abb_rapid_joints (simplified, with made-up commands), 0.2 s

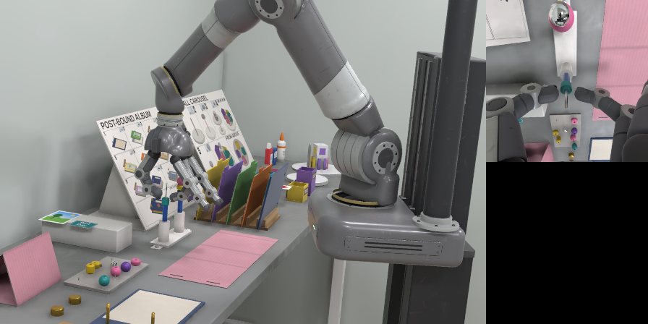R joints -30 33 -63 117 20 62 135, 492 -168 114, 0 0 -100, -91 42 0, 22, tips 0 -24 158, 30 122 160, 0 21 161, -30 122 160. Torso joints 702. Camera 354 1580 580, -2 -98 -21, -100 1 7
MoveAbsJ [-30.1,32.7,-62.7,117.1,20.5,61.8,135.1], v10, fine, tool0;
g_MoveTo 22.0;
Set_thumb [0.0,-24.0,157.9];
Set_index [30.3,121.6,159.8];
Set_middle [0.0,21.3,160.6];
Set_ring [-30.3,121.7,159.7];
Set_torso [701.8];

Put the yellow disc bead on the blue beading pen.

MoveAbsJ [-30.3,32.5,-62.9,117.0,20.2,62.1,135.2], v10, fine, tool0;
Set_thumb [0.0,-23.9,158.0];
Set_index [30.3,125.6,156.3];
Set_middle [0.0,21.4,160.5];
Set_ring [-30.3,125.7,156.2];
